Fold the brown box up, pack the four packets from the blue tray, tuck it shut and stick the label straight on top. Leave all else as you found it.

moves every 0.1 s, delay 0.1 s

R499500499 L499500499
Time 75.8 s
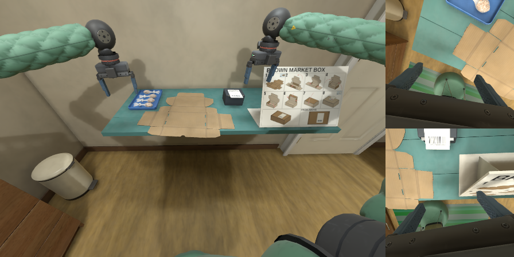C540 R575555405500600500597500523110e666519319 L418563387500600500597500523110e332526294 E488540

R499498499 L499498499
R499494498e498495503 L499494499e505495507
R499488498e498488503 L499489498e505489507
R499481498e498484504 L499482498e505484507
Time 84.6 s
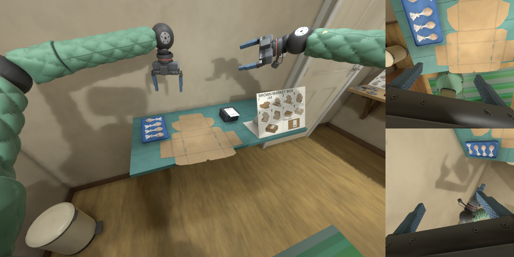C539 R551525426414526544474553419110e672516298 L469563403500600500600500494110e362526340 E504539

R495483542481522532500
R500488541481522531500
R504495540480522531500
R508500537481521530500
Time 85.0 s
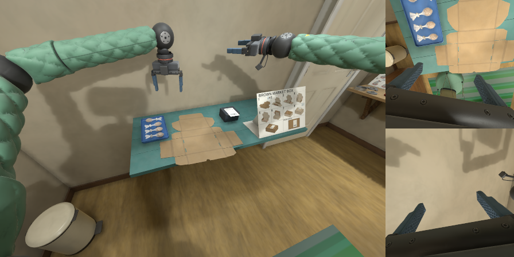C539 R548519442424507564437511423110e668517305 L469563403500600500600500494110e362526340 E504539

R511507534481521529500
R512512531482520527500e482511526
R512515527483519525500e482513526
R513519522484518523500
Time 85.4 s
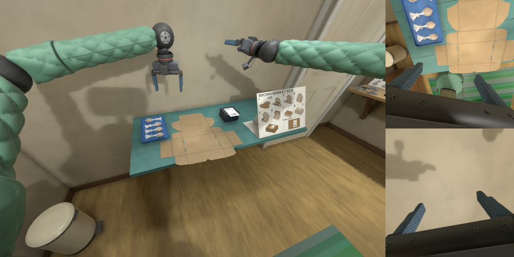C539 R551521458445500584423461450110e663519312 L469563403500600500600500494110e362525340 E504539

R513521518485517521500
R511522515486516518500
R510522511488514516500
R509521508489513514500
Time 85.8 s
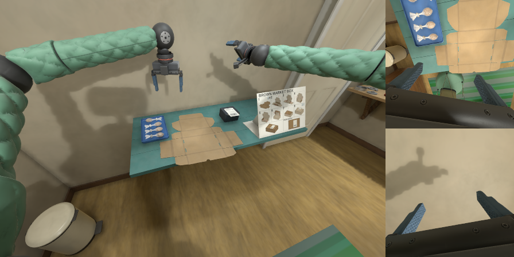C539 R556530467467508594432429482110e658523318 L469563403500600500600500494110e362525340 E504539

R508518506491511511500e485503516
R506515504493509509500e486501514
R506513502494507507500
R504510500496505505500
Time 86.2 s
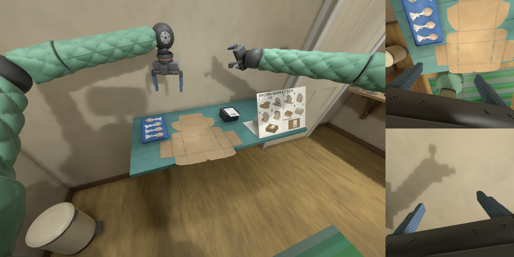C539 R559538471480517597445417504110e655525322 L469563403500600500600500494110e362525339 E504539

R503506499498503503500
R502502499499502501500
R501499499
hold
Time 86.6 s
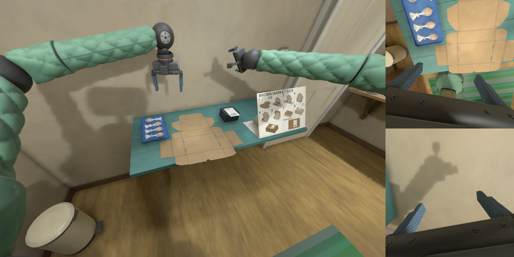C539 R560541471485521597449414510110e654526323 L469563403500600500600500494110e362525339 E504539

hold
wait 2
R502500498
R502500497
R502500497
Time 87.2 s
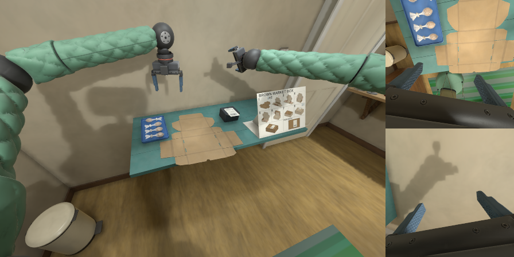C539 R560541471485521597449415510110e654525323 L469563403500600500600500494110e362525339 E504539

hold
hold
R500509494496505504493 L498515501500498500485
R499519490493511509486 L495530502500495500465
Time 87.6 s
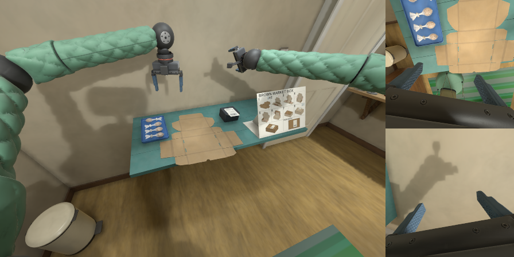C539 R560542471486521597450414511110e655526323 L469563403500600500600500494110e362525340 E504539

R498523489492513510500 L492541504500493500500
R498523489491514510493 L492544505500493500468e493521499
R499522488491514509500 L492545504501493500500e494520499
R499522487491513509493 L493546503501493500480e494523499
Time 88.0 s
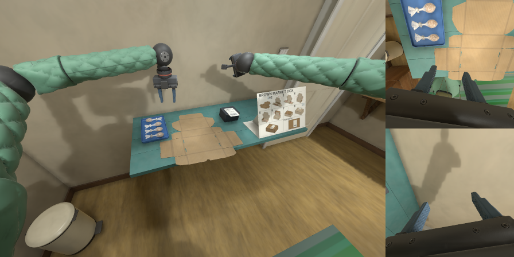C539 R559552466501533594468411532089e652528325 L465582405500600500600500504055e360533339 E504539

R499521487492513509500 L493545504500493500500e496523500
R499522488492514510494 L492546505500493500480
R499522488491514510500e483507516 L491546505500493500500
R498522489491513509493e482505516 L492545505501493500485
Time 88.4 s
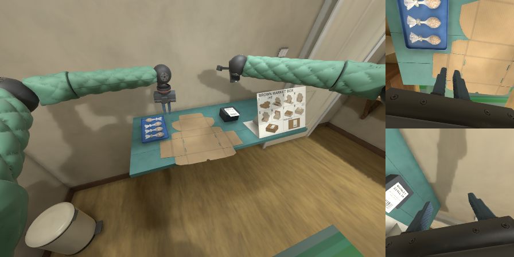C539 R558561461514546588489413548076e649530329 L461602407500600500599500515015e357541338 E504539

R498521488492513509500e483507515 L493541504501493500500
R499522488492513510493e483510515 L495533502500494500500
R499522488491513510500 L498518501
R499522488491513510493
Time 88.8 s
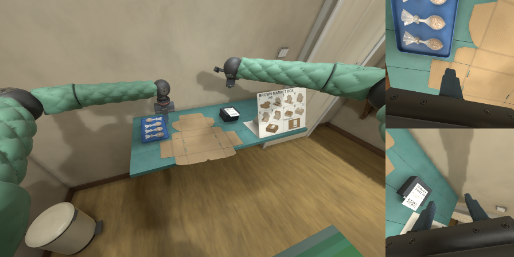C539 R557572456523562575515421560062e644533333 L458619409500600500597500525000e356550337 E504539

R499521488492513509500
R499521488492513509493 L501500498
R499522489491513509500
R499523489491514510493
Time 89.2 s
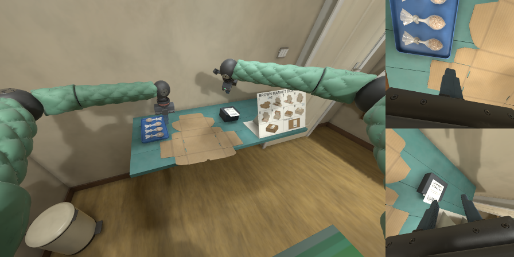C539 R556580452527573563535431564048e642537336 L458619409500600500597500525000e356550337 E504539

R499522488491514510500e485513512
R499522488491513509493e487512510
R498521488492513509500e487516510
R498523488492513510493e487517510
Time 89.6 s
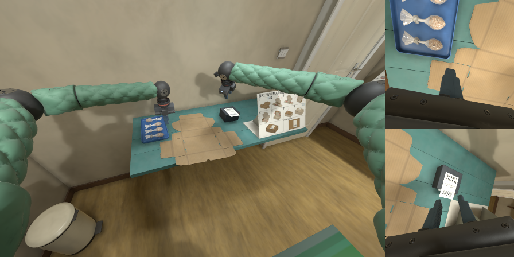C539 R556591446527585545559449562034e639544339 L458619409500600500597500524000e356550337 E504539

R498522488491513510500
R499522488491513510494
R499522489492513510500
R499522488492513509493
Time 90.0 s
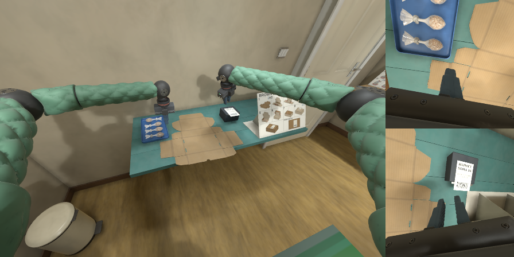C539 R555600442522593530576465555021e638548339 L458619409500600500597500524000e356550337 E504539

R499521488492513509500
R499521489492513510494
R499522489491513510500
R499522488491513510494e492519504
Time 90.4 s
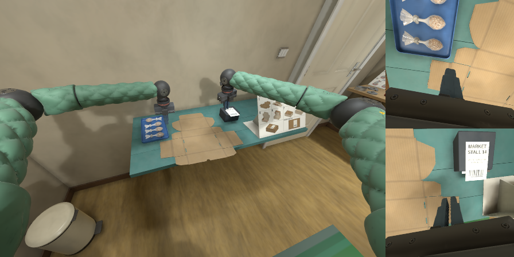C539 R554609438512598514589483542006e638556339 L458619409500600500597500524000e356550337 E504539

R498522488492513510500e494517503
R498520489493512509500e494517503
R499514492495507505500e492516504
R500503497498503502500
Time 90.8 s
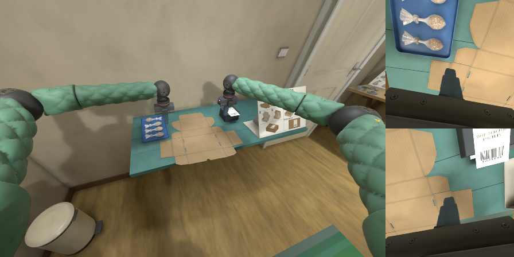C539 R553618433500600501597499526000e639563338 L458619409500600500597500524000e356550337 E504539

hold
R501500499
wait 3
L502499498
hold
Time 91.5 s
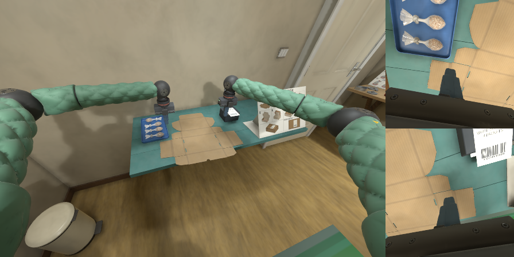C539 R553619433500600500597500524000e639565338 L458619409500600500597500524000e356550337 E504539

hold
L501500499
hold
R495505498 L507505501
R486513496 L517513504
R477522495 L526521507
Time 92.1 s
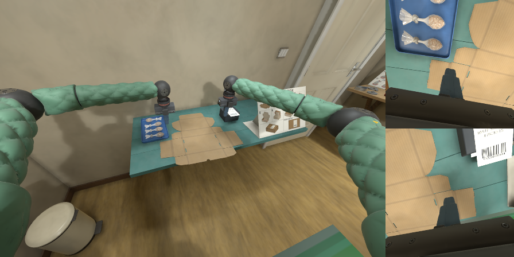C539 R552619433500600500597500524000e638565338 L460619410500600500597500524000e357550338 E504539

R471527494 L532526509
R468529494 L535528510e533514522
R469528493e472516514 L535527510
R472529493e474514512 L533526508
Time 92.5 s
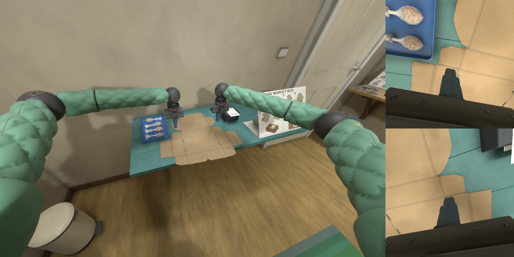C539 R539630431500600499597500524000e632571342 L472630414500600499597500524000e368555346 E504539

R477527495 L528527506
R485527496 L519528504
R493526498 L509526502501501500500
R499521499 L503522500
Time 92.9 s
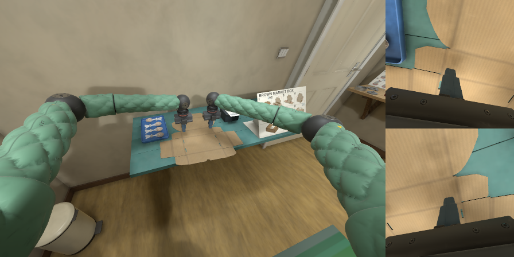C539 R529643428500600499597500524000e625577344 L484643417500600499597500524000e380561353 E504539

R501513498 L501513499
R501506498 L501507498
R500505499 L501505499
R500504499 L501504499
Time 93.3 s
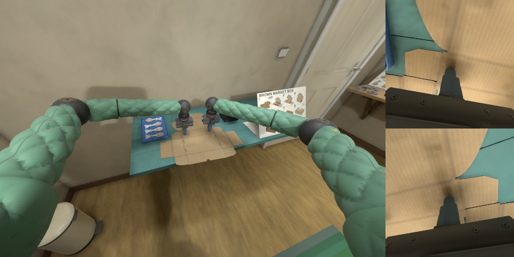C539 R529649428500600499597500524000e624580344 L485650418500600500597500524000e381565353 E504539

hold
hold
R508504502 L509504502
R516504504 L517504504
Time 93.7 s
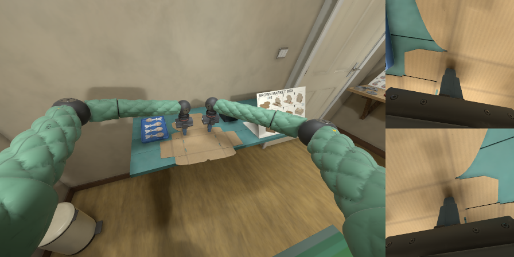C539 R528650429500600500597500524000e623581345 L484650418500600500597500524000e381565354 E504539

R521504506 L521504505
R520504505e498501501 L519504505
R513504502e496500502 L512504502
R507503500 L504502501
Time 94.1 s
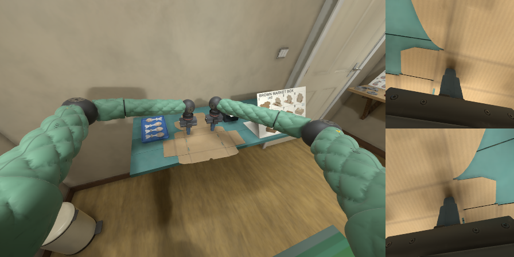C539 R535650431499600500597501524000e627580343 L492650421500600500597500524000e388566357 E504539

R506494500 L497493499
R511484501 L491483497e491492497
R522479504 L478478493e480490492
R534482506 L466482490e470494486
